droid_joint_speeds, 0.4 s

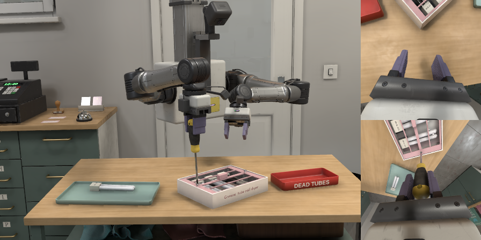R joints 103 40 -92 48 -87 102 -80, 657 -445 223, 0 0 -100, 100 -4 0, 31. L joints 87 11 -86 107 -123 66 51, 483 -138 126, 41 -50 -76, -77 -64 1, 56. Torso joints 250. Base. Camera 1667 -1161 496, -82 54 -19, 55 83 -3

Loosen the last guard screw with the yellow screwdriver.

[-0.02, -0.02, 0.04, -0.04, -0.04, 0.01, -2.03, 0.77, 0.00, 0.00, 0.00, 0.00, 0.00, 0.00, 0.00, 0.40, 0.000, 0.000, 0.000, 0.000]
